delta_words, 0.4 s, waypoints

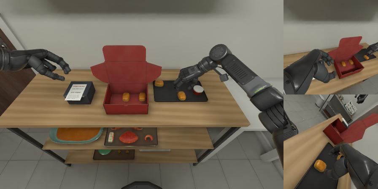R 220 474 480, -2 99 15, -99 -1 -11, 50, tips 15 14 124, 24 79 125, 7 79 125, -9 40 66, -21 39 60. L -275 282 358, 64 77 0, 0 0 -100, 26, tips 15 -26 124, 23 -67 125, 6 -67 125, -10 -40 66, -21 -39 59. Base. Head 0 46. Camera 555, 0 74 68, 100 0 0

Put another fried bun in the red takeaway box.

R right 7 down 2 away 2 tipaway 0 close 1t500499500i500500500m500500500r500500499l500500499 L right 0 tipaway 0 open 1t500500500i500500500m500500500r500500500l500500500 B500500500 E499500
